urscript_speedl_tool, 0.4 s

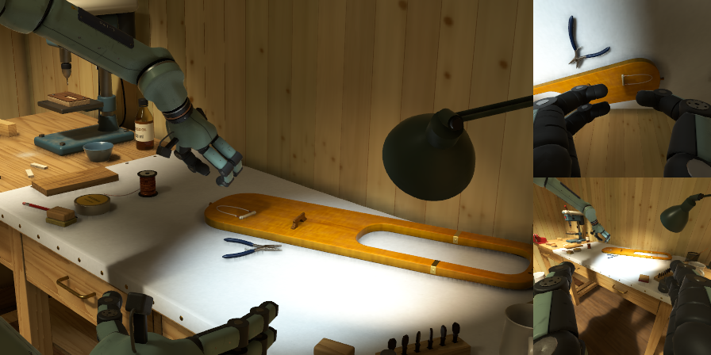R -86 426 776, 20 8 98, 98 4 -20, 152, tips 0 -92 177, 15 90 178, -15 90 178. L -102 523 1559, 37 85 38, -74 2 67, 40, tips 0 32 159, 15 -30 160, -15 -30 160. Camera 664, 0 32 95, 100 -1 0

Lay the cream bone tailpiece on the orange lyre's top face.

halt
